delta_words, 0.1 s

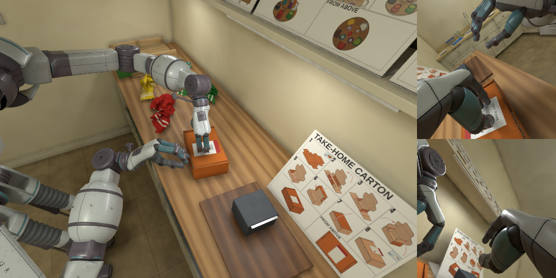R -84 599 496, 91 41 -8, 41 -91 -4, 26, tips 21 35 153, 30 81 155, 6 81 155. L -24 698 668, 1 100 0, -25 0 97, 24, tips 22 -35 153, 29 -80 155, 5 -80 154. Base. Camera 1659, 1 70 71, 100 -2 0

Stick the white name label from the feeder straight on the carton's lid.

R down 1 close 1t499500500m500500500 L right 40 away 9 tipaway 0 close 1t499500500i500500500m500500500 B500500500
